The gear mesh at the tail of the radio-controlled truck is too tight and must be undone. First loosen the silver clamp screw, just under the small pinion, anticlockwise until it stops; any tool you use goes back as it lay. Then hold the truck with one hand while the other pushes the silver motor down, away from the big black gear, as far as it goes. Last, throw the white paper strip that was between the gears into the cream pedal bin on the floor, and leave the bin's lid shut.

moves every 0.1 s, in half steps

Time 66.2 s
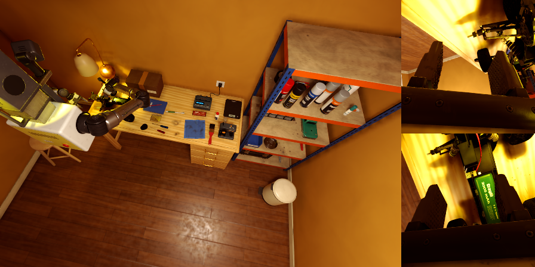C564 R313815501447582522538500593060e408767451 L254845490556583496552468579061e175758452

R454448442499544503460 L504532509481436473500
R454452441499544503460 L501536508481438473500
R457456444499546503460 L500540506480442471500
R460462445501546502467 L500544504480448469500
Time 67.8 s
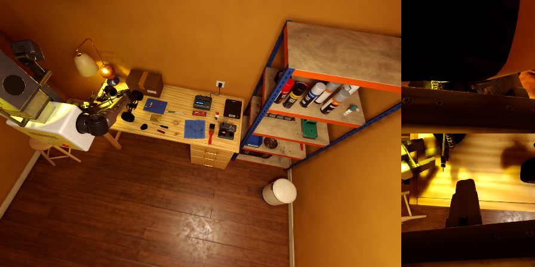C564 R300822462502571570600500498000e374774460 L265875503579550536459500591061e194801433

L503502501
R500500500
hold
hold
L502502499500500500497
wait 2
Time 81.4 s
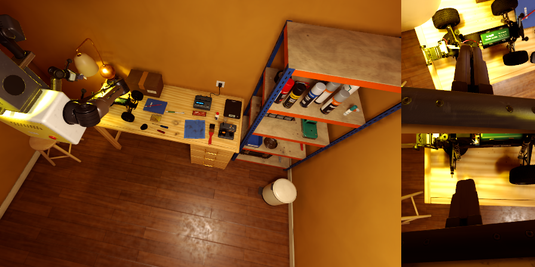C564 R300795462503572570600500496000e373747460 L280775508541575552582495443002e238793426

B500493491
B500488485
B500483479
B500478473
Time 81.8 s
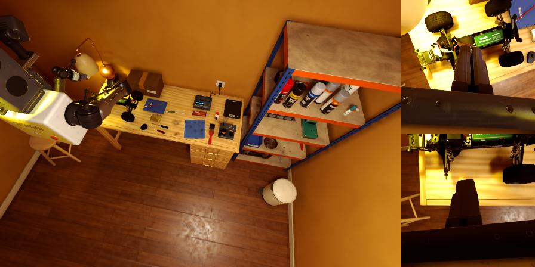C564 R307795461505571570600500493000e380747456 L289775508543575550580495440002e244793427

B500473468
B501468463
B503463458
B505458453
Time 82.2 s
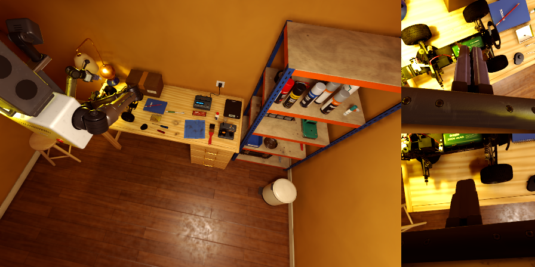C564 R328795458512572569598500482000e401747446 L315775506548575545573495432002e262793431

B506454448
B508449444
B512445441
B515441437
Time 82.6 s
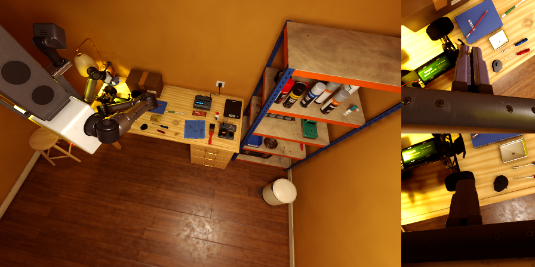C564 R362795452523572566594500467000e431747428 L356775501554575537562495421002e292793436

B518438434
B522436431
B527434429
B532432427
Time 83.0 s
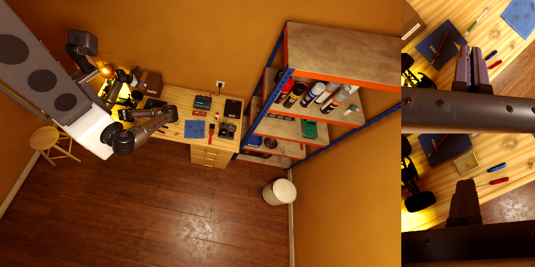C564 R404795441535572560586500450000e468747404 L408775491560575526545495411002e333793438

B536432425
B540433424
B543435424
B547438425
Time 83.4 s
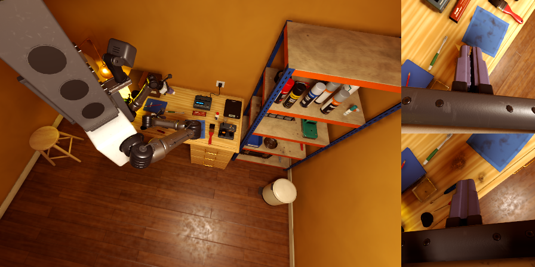C564 R451795425548572551573500432000e505747376 L466775473565575513525495403002e381793438

B550441425
B552445426
B553449427
B554454429
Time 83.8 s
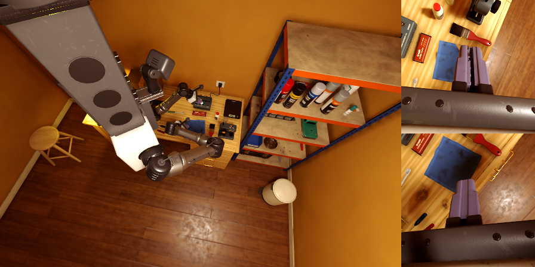C564 R495795406557572540557500418000e537747347 L519775450566575499504495400002e429793434

B554459432
B553463434
B551468437
B549473440
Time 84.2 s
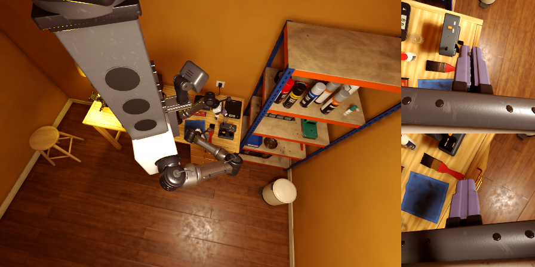C564 R530795388564572528541500409000e560747321 L562775426564575486485495401002e470793427

B546477445
B542481450
B538485454
B533488458
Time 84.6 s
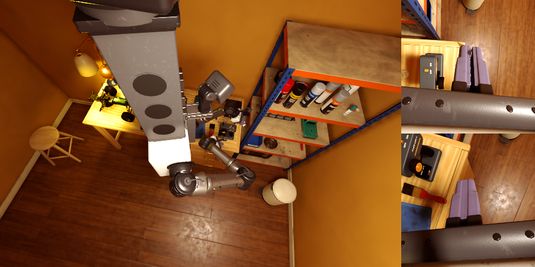C564 R554795373567571519527500404000e575747303 L592775406562575477470495405002e501793421

B529490463
B525492469
B521495475
B516496480
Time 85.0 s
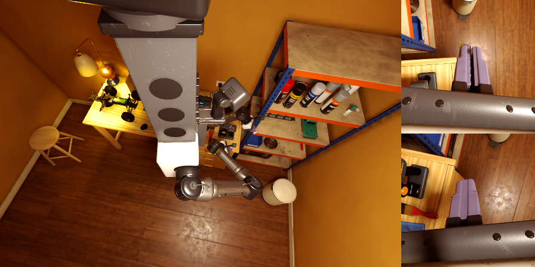C564 R568795363569571512518500402000e581747291 L608775392559575471462495408002e519793416

B511497486
B506499492
B503500497
B506499499
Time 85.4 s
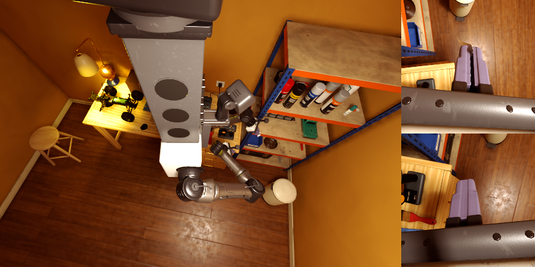C564 R571795360569571510515500401000e583747288 L613775389558575470459495409002e525793414

B513497500
B522495500
B531494500
B539493500
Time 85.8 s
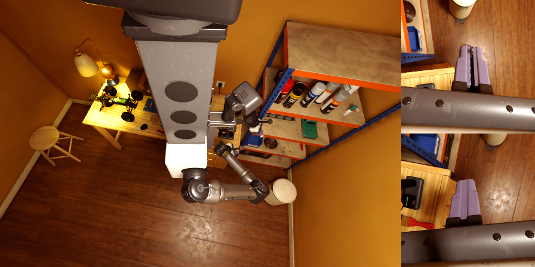C564 R579795359569572510515500401000e591747286 L620775387558575469459495409002e532793413

B546491499
R502500499 B552489499
B558489499
B563488500
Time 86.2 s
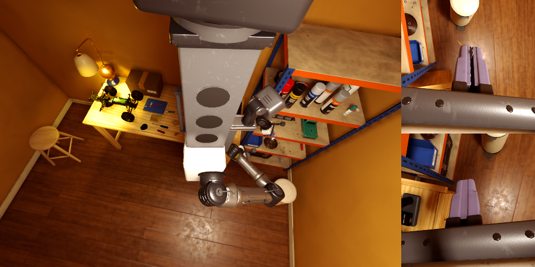C564 R600795354569572510515500401000e611747282 L641775383558575469459495409002e553793409

B566487499
B569486499
B572486499
B574486499
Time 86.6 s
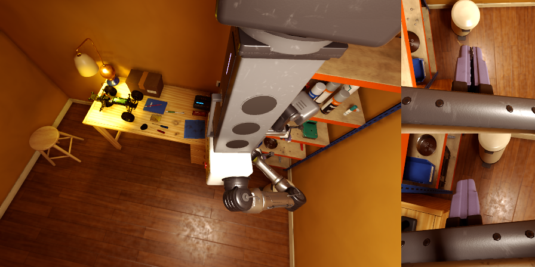C564 R628795349569572510515500401000e639747277 L670775377558575469459495409002e582793403

B574486499
B573486499
L500500500 B571486499
B569487499
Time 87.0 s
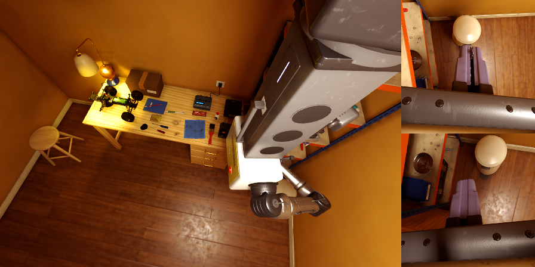C564 R658795343569571510514500401000e669747271 L700775371558575469458495409002e612793397

B566488500
B561488500
B555489499
B550491499
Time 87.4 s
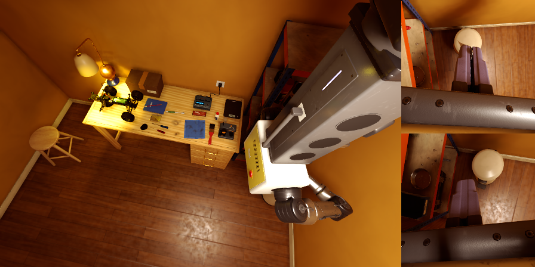C564 R684795338569571510514500401000e695747266 L726775365558575469458495409002e638793392

B544492499
B536493500
B528495500
B520496500
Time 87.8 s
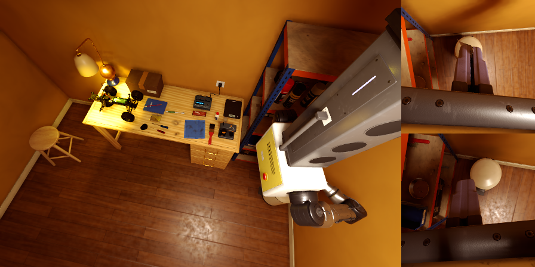C564 R700795335569571510514500401000e710747263 L742775363558575469458495409002e653793390

B512498500
hold
hold
hold
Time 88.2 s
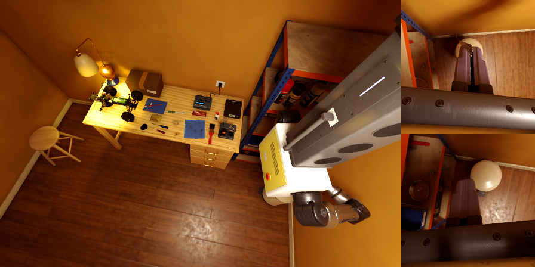C564 R703795335569572510514500401000e713747262 L744775362558575469458495409002e656793389

hold
hold
hold
hold
R500502500 L500502500
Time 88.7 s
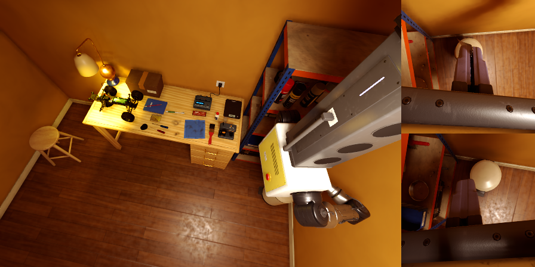C564 R703795334569571510514500401000e713747262 L744775362558575469458495409002e656793389

R500508500e500508500 L500508500e500508500
R500516500e500516500 L500516500e500516500
R500522500e500524500 L500522500e502524499
R500528500e500528500 L500528500e502528499
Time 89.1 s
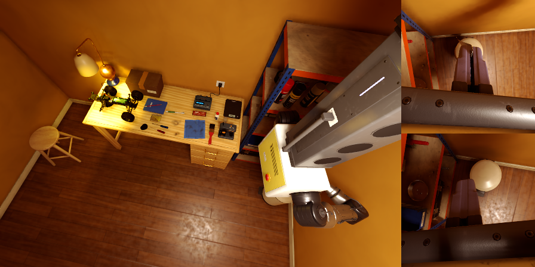C564 R703798335569572510514500401000e713750262 L744778362558575469458495409002e656796389

R500534500e500536500 L500534500e500536500
R500542500e500540500 L500542500e500540500
R500546500e500544500 L500548500e496544501
R500552500e498548501 L500552500e494546500
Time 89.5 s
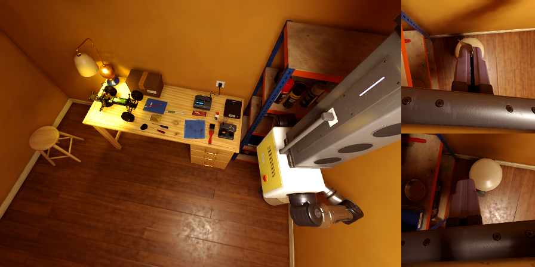C564 R703806334569571510514500401000e713758262 L744786362558575469458495409002e656804389

R500552500e497548499 L498552501e494546500
R500548500e500546500 L500546500e498544501
R500544500e500544500 L500544500e500544500
R500542500e500544500 L500542500e500544500
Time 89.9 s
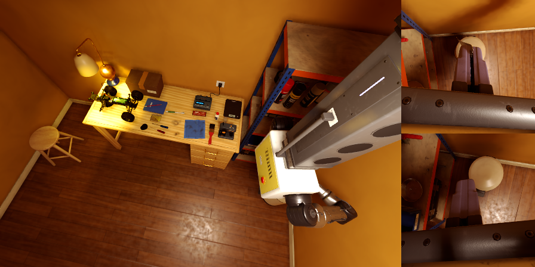C564 R703816334569571510514500401000e713767262 L744796362558575469458495409002e655813389

R500542500e500544500 L500544500e500544500
R500544500e500544500 L500544500e500544500
R500542500e500542500 L500542500e503544501
R500542500e500544500 L500542500e500544500
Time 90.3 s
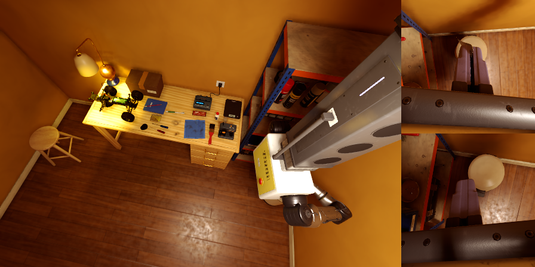C564 R703825334569572510514500401000e713776262 L744806362558575469458495409002e655822389

R500542500e500542500 L500542500e502542499
R500546500e500544500 L500544500e500542500
R500544500e500542500 L500544500e500544500
R500542500e500544500 L500542500e502544499
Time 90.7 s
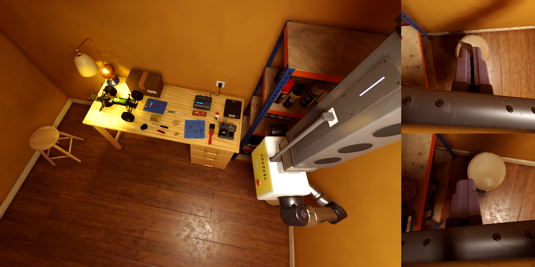C564 R703834334569572510514500401000e713785262 L744815362558575469458495409002e655831389

R500544500e500544500 L500544500e500544500
R500544500e500544500 L500544500e500544500
R500542500e500544500 L500544500e501544502
R500544500e500546500 L500546500e500544500
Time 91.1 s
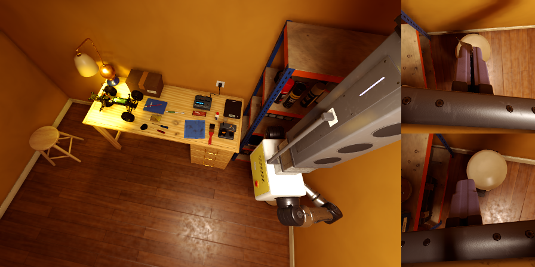C564 R703843334569572510514500401000e713794262 L744824362558575469458495409002e655840389

R500546500e500544500 L500544500e500544500
R500544500e500544500 L500544500e500544500
R500542500e500542500 L500540500e503544501
R500544500e500544500 L500544500e500544500
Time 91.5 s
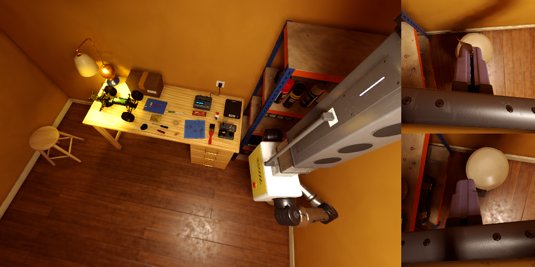C564 R703852334569572510514500401000e713803262 L744833362558575469458495409002e655849389

R500544500e500544500 L500544500e500544500
R500542500e500544500 L500544500e500544500
R500542500e500544500 L500542500e500544500
R500542500e500542500 L500542500e502544499
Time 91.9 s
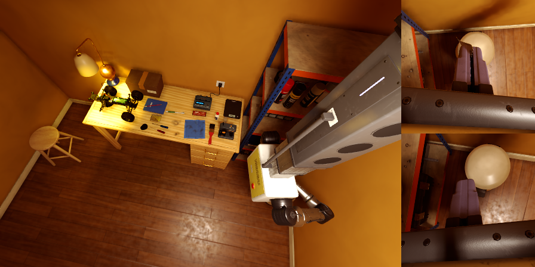C564 R703861334569571510514500401000e713812262 L744842362558575469458495409002e655858389

R500544500e500544500 L500544500e500544500
R500544500e500544500 L500544500e500544500
R500544500e500544500 L500544500e500544500
R500546500e500546500 L500546500e498544501
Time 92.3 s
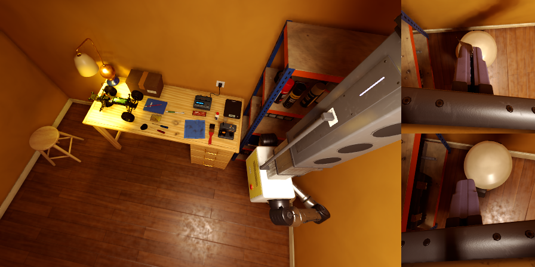C564 R703870334569571510514500401000e713821262 L744851362558575469458495409002e655868389

R500544500e500544500 L500544500e500544500
R500544500e500544500 L500544500e500544500
R500544500e500544500 L500542500e500544500
R500542500e500542500 L500542500e500542500
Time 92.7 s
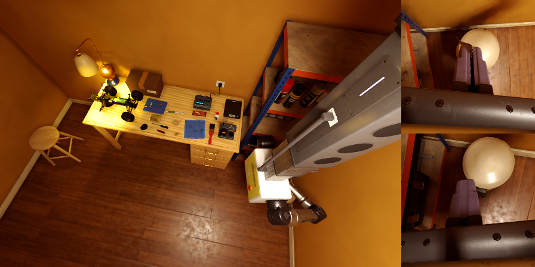C564 R703880334569571510514500401000e713831262 L744860362558575469458495409002e655877389

R500540500e500542500 L500542500e500542500
R500542500e500542500 L500542500e500542500
R500542500e500542500 L500542500e500542500
R500540500e501540502 L500540500e502542499
